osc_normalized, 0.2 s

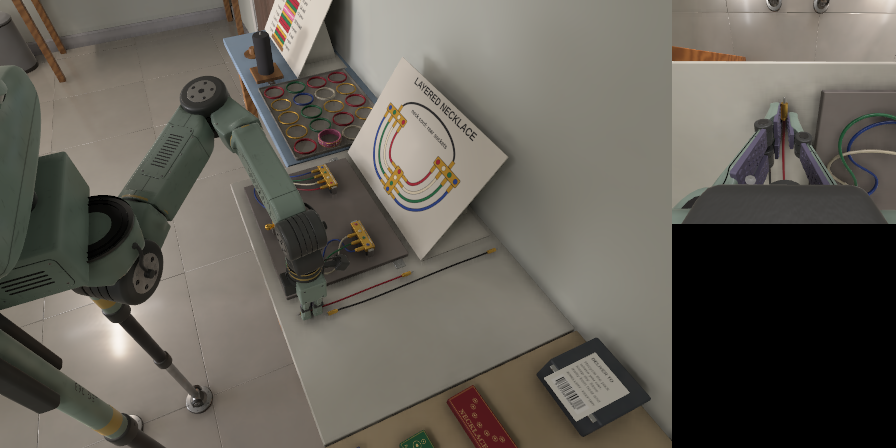R 526 -75 818, 0 1 -100, -3 100 1, 7. Base. Camera 441 -496 1593, 21 61 -77, 94 -35 -2

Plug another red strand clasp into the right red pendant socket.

[0.056, 0.002, 0.171, -0.021, -0.009, 0.000, 1.00, 0.000, 0.000, 0.000]
